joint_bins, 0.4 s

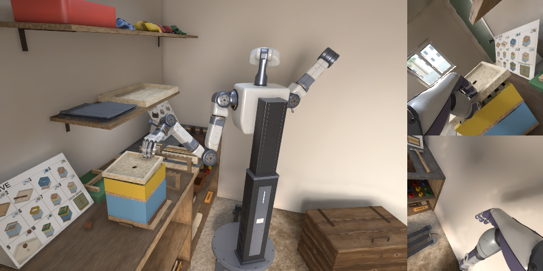R joints 1 140 -38 122 -28 7 155, 412 -469 347, 0 0 -100, 100 0 0, 96, tips 15 -12 123, 21 106 124, 4 106 125, -13 107 122, -28 104 102. L joints -12 11 94 126 -31 -92 37, -96 665 270, -30 26 -92, 71 -58 -40, 7, tips 15 -35 124, 18 -59 125, 4 -56 125, -12 -54 122, -28 -54 109. Torso joints 813. Base. Camera -1268 706 835, 90 -26 -36, -26 -97 5

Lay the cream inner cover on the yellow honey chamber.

128 128 128 128 128 128 128 255 128 128 128 128 128 128 128 128 128 128 128 128 128 128 128 129 123 128 127 128 133 131 0 128 128 128 128 128 128 128 128 128 128 128 128 128 128 128 128 128 128 128
